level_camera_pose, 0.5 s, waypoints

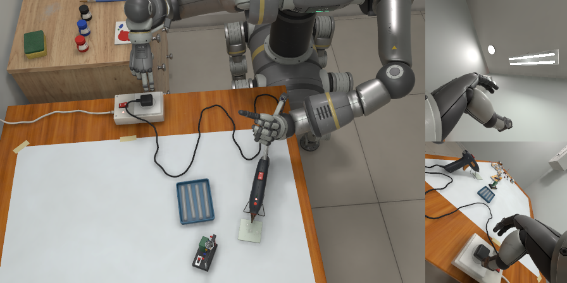R -211 971 820, -3 100 0, 6 0 -100, 54, tips 12 6 104, 20 73 105, 5 73 105, -9 35 51, -18 33 46. L 65 831 575, -82 -57 -6, -39 47 79, 62, tips 13 -2 104, 20 -77 105, 6 -77 105, -8 -34 56, -18 -32 50. Camera 1116, -2 85 53, 100 3 0
R447743455497600500506500400054t500500500i500500500m500500500r500500500l500500500 L516708394418443494461547579062t500500500i500500500m500500500r500500500l500500500

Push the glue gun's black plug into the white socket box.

R453736458497600500506500400062t500495500i500503500m500503500r500499504l501499504
